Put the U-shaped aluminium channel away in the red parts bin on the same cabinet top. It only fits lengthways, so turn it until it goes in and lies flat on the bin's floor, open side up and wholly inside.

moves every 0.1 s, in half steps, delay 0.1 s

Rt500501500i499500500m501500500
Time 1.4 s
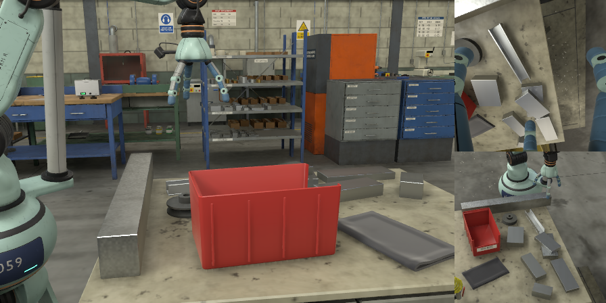C513 R475521512500600500562500579142t500418647i571541647m429541647e393455485

R501506497500504500500t500512500i490494500m510494500
R503518490500512500500
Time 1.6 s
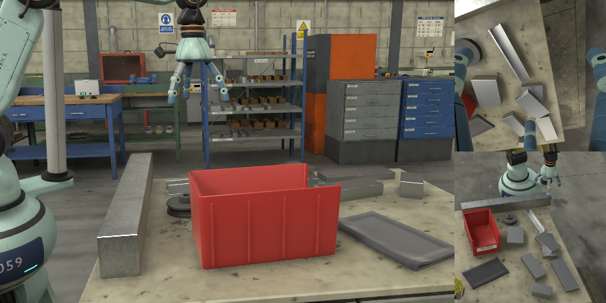C513 R475521512500600500563500578141t500421647i568539647m432539647e393455485

R508526486500526500500t500511499i491495499m509495499
R509528484500542500500t500507499i491495499m509495499
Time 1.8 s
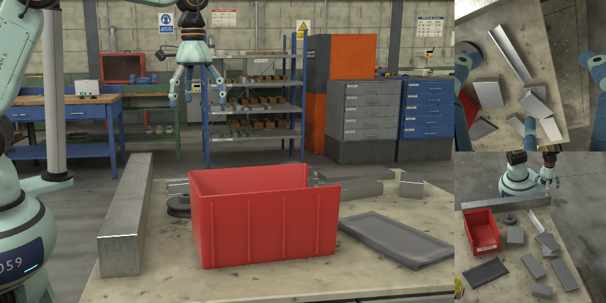C513 R476523511500600500567500574126t500429647i561535647m439535647e393455485

R507530484500552500500t500506500i490495500m510495500
R507530484500554500500t500505500i490494500m510494500
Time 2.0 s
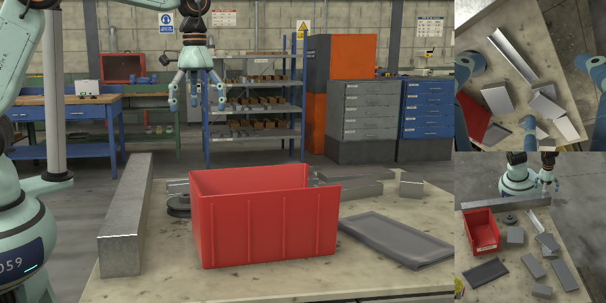C513 R477527509499600500582500557113t500434646i555532646m445532646e394456485

R506530483500556500500t500506500i489494500m511494500
R506530483500556500500t500507500i496497500m504497500
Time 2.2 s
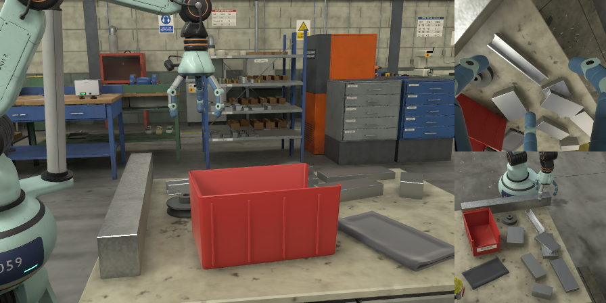C513 R478531507499600501592501539101t500438647i549528647m451528647e395456484

R507530484499556498500t500508500i496497500m504497500
R507530484499556498500t500508500i497498500m503498500
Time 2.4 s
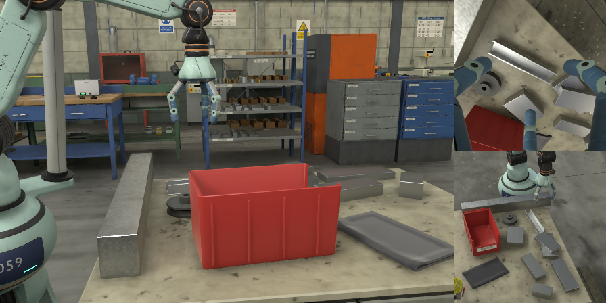C513 R478533506499600501597500523095t500441646i547527647m453527647e395456484

R507530484500556500500t500500501i493496500m507496500
R507530484500554500500t500513499i477487496m523487496
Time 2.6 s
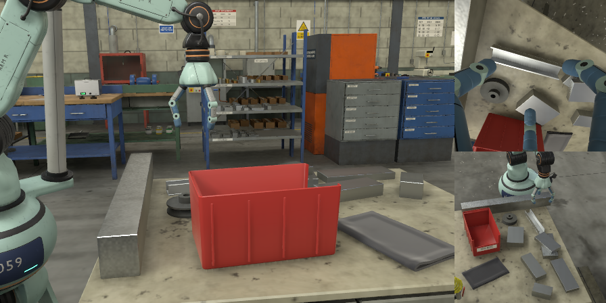C513 R479536504500600500600500502089t500446647i545526647m455526647e396457483

R507532484500556500500t500502500i500501500m500501500
R507530484500556500500t500502499i505503500m495503500
